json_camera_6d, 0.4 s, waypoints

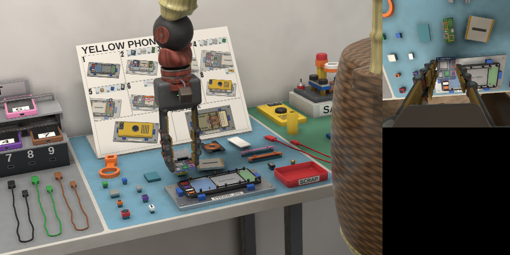R -19 65 1373, 6 94 34, 96 -15 24, 43. Base. Camera 1386, -7 -94 -33
{"arm": {"position": [-0.019, 0.065, 1.373], "rotation": [-0.273, -0.310, 0.911, 0.960, -0.149, 0.237], "gripper": 0.043}, "base": [0.000, 0.000, 0.000]}

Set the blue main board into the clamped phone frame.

{"arm": {"position": [0.018, 0.081, 1.343], "rotation": [-0.277, -0.304, 0.911, 0.958, -0.155, 0.240], "gripper": 0.041}, "base": [-0.001, 0.000, 0.000]}
